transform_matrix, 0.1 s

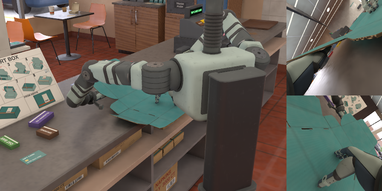R 450 -17 955, 0 1 -100, 69 73 0, 81, tips 13 -10 103, 18 89 104, 3 88 106, -11 90 102. L 616 254 940, 38 -40 -83, -56 62 -55, 23, tips 45 -88 63, 22 -118 84, 3 -129 86, -15 -122 82. Base. Camera -934 672 1654, 85 -35 -39, -38 -92 -2
right matrix: -0.727 0.687 -0.005 0.450 0.687 0.727 0.006 -0.017 0.007 0.001 -1.000 0.955; gripper: 0.081; thumb: 0.013 -0.010 0.103; index: 0.018 0.089 0.104; middle: 0.003 0.088 0.106; ring: -0.011 0.090 0.102
left matrix: -0.739 -0.555 0.381 0.616 -0.673 0.621 -0.401 0.254 -0.014 -0.553 -0.833 0.940; gripper: 0.023; thumb: 0.045 -0.088 0.063; index: 0.022 -0.118 0.084; middle: 0.003 -0.129 0.086; ring: -0.015 -0.122 0.082
base: 0.000 0.000 0.000

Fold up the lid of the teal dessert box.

right matrix: -0.730 0.682 -0.033 0.448 0.683 0.730 -0.016 -0.019 0.013 -0.034 -0.999 0.947; middle: 0.004 0.090 0.107
left matrix: -0.739 -0.557 0.380 0.617 -0.674 0.621 -0.401 0.254 -0.012 -0.552 -0.834 0.940; thumb: 0.045 -0.088 0.062; index: 0.023 -0.121 0.081; middle: 0.004 -0.129 0.085; ring: -0.015 -0.121 0.082
